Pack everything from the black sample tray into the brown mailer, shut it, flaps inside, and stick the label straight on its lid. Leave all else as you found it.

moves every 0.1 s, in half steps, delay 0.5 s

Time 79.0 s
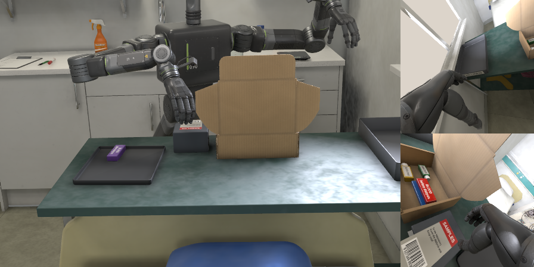C518 R478626673500600500553500415047t515516625i521578626m504578626r487579622l472580609e386586716 L634582759500600500456500590096t515512623i521394624m504394625r487393622l472396602e625588835

R412510491500460500500
R420518492500460500500
R428526493500460500500
R434532496500460502500
R432536493500460502500
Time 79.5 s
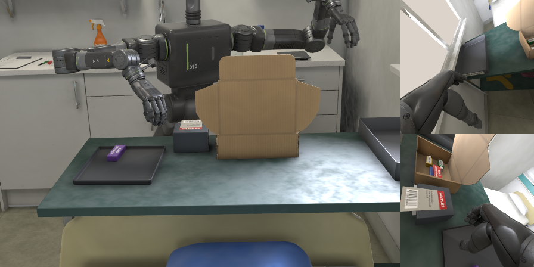C518 R456626671500600500575500434047t515516625i521578626m504578626r487579622l472580609e373583732 L634581759500600500456500590096t515512623i521394624m504394625r487393622l472396602e625588835

R434536494500460502500
R438534494500462500500
R460522497500476500500
R484508498
hold
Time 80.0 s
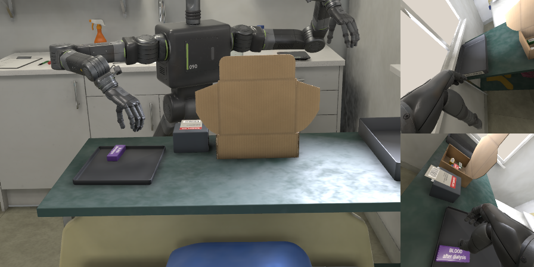C518 R436631670501600500593499463047t515516625i521578626m504578626r487579622l472580609e369581740 L634581759500600500456500590096t515512623i521394624m504394625r487393622l472396602e625588835

hold
hold
hold
R502500498
hold
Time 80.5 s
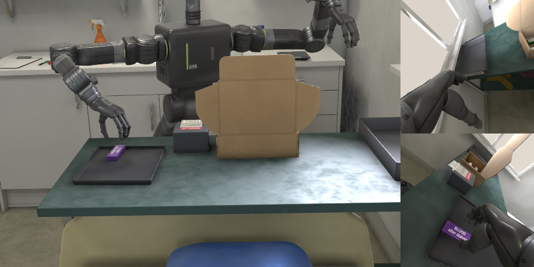C518 R424638669501600500599499486047t515516625i521578626m504578626r487579622l472580609e370581739 L634581759500600500456500590096t515512623i521394624m504394625r487393622l472396602e625588835

hold
hold
R500526500500498500500t500498500i500502500m500501500r500501500l500502500
R500552498
R498554498
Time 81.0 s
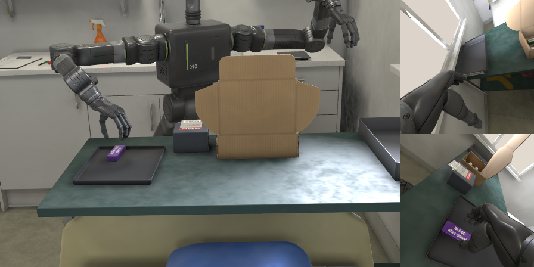C518 R424638669500600500599500486047t515516625i521578626m504578626r487579622l472580609e370581739 L634581759500600500456500590096t515512623i521394624m504394625r487393622l472396602e625588835

R500536498
R500526500
R502524500
R500516500
hold
hold
